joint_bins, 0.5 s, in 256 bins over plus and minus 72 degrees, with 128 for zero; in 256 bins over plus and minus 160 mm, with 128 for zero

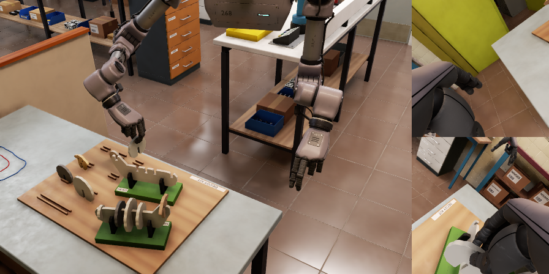R joints -14 47 117 80 -73 -60, 349 -322 208, 3 6 -100, 25 97 7, 2, tips 15 38 124, 21 56 125, 5 54 125, -12 42 56, -28 40 51. L joints -4 0 122 9 -79 -14, 444 240 231, 5 -1 -100, -96 26 -5, 96, tips 15 12 123, 26 -105 124, 5 -106 125, -11 -40 66, -27 -38 60. Torso joints 637. Base. Camera 1378 227 983, -79 -23 -56, -26 96 -3

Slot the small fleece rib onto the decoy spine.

156 105 107 120 86 101 0 128 128 128 128 128 128 128 128 128 128 128 128 128 128 128 128 128 128 128 128 128 255 128 128 128 128 128 128 128 128 128 128 128 128 128 128 128 128 128 128 128
